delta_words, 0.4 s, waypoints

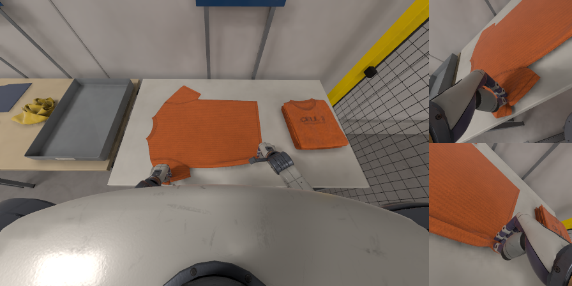R 242 722 290, 0 100 2, 1 -2 100, 0, tips 15 31 124, 21 47 124, 3 46 125, -12 47 122, -28 49 109. L -232 720 178, 0 100 2, 0 2 -100, 0, tips 15 -37 125, 22 -50 126, 8 -50 126, -12 -47 122, -28 -50 109. Base. Head 0 63. Camera 1579, 0 89 45, 100 0 0

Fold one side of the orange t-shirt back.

R down 1 near 17 tipaway 0 open 1t504534486i498482491m503491495r500501500l500501500 L left 1 up 1 near 25t504463481i496521490m497511494r500500500l500499500 E500499
